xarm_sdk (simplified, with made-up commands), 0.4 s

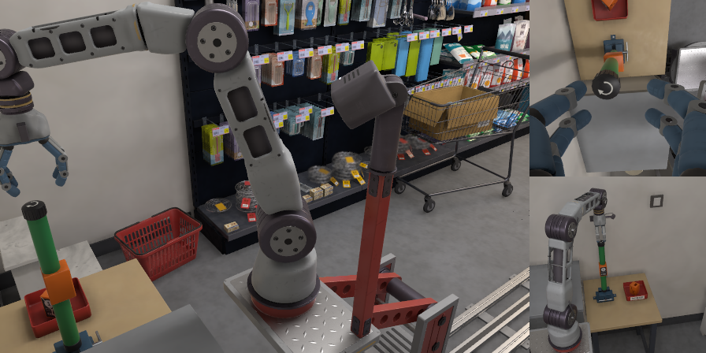R 722 -251 523, 0 -1 -100, -100 5 0, 64, tips 19 -41 147, 18 39 147, -18 40 147, -18 -40 147. Camera 770 646 926, -50 -74 -46, -83 56 0
arm.set_servo_cartesian([721.7, -251.4, 522.6, -179.9, -0.3, -92.7])
arm.set_gripper_position(431)
arm.move_thumb(18.6, -40.6, 146.8)
arm.move_index(18.4, 39.5, 147.2)
arm.move_middle(-18.4, 39.7, 146.9)
arm.move_ring(-18.4, -39.8, 146.9)

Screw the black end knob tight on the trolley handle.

arm.set_servo_cartesian([673.8, -251.5, 548.2, -180.0, -0.3, -92.6])
arm.set_gripper_position(470)
arm.move_thumb(18.5, -43.1, 146.8)
arm.move_index(18.4, 42.7, 147.1)
arm.move_middle(-18.4, 43.1, 146.9)
arm.move_ring(-18.4, -43.1, 146.8)
